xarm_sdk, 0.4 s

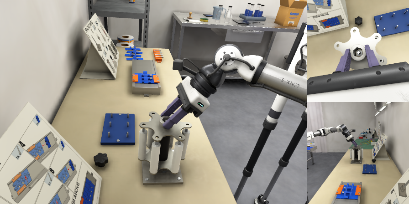R 777 -4 188, 58 -17 -80, -27 -96 0, 36. Camera 1017 438 546, -34 -78 -52, -93 36 7
arm.set_servo_cartesian([776.9, -4.2, 187.9, 179.9, -37.1, -15.7])
arm.set_gripper_position(276)

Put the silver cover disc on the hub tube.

arm.set_servo_cartesian([776.6, -4.7, 171.3, 179.8, -37.2, -15.7])
arm.set_gripper_position(0)
